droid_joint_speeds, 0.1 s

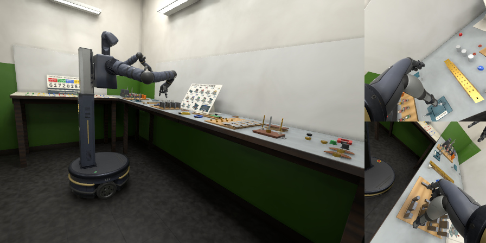R joints 59 64 -52 94 113 -86 -66, 478 -297 944, 0 3 -100, -5 100 3, 72, tips 15 -12 123, 15 105 124, 6 43 75, -10 40 66, -21 39 60. L joints 100 47 -67 105 73 -97 53, 551 202 1150, 0 0 -100, -100 0 0, 96, tips 15 12 123, 21 -106 124, 4 -106 125, -13 -107 122, -28 -104 102. Torso joints 651. Base. Camera -322 -1669 1025, 60 78 -19, 80 -59 8

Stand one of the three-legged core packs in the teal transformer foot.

[-0.15, -0.01, -0.02, -0.01, -0.06, 0.13, -0.10, 0.25, 0.000, 0.000, 0.000, 0.000, 0.000, 0.000, 0.000, 0.000, 0.000, 0.000, 0.000, 0.000, 0.000, 0.000, 0.000, 0.00, 0.00, 0.00, 0.00, 0.00, 0.00, 0.00, 0.00, 0.000, 0.000, 0.000, 0.000, 0.000, 0.000, 0.000, 0.000, 0.000, 0.000, 0.000, 0.000, 0.000, 0.000, 0.000, 0.000, 0.000, 0.000, 0.00]
